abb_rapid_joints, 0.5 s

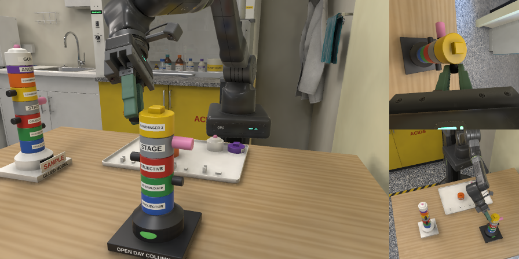R joints 18 57 40 30 51 -117, 832 -219 223, 63 21 -75, 77 -13 62, 15. Torso joints 480. Base. Camera 1275 -80 331, -95 -8 -28, -9 100 1
MoveAbsJ [18.1,56.8,40.3,30.3,51.0,-117.4], vmax, fine, tool0;
g_MoveTo 15.4;
Set_torso [480.1];
Set_base [0.0,0.0,0.0];

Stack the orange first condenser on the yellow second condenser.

MoveAbsJ [18.1,56.8,40.3,30.3,51.1,-117.4], vmax, fine, tool0;
g_MoveTo 31.4;
Set_base [-0.1,-0.1,0.0];
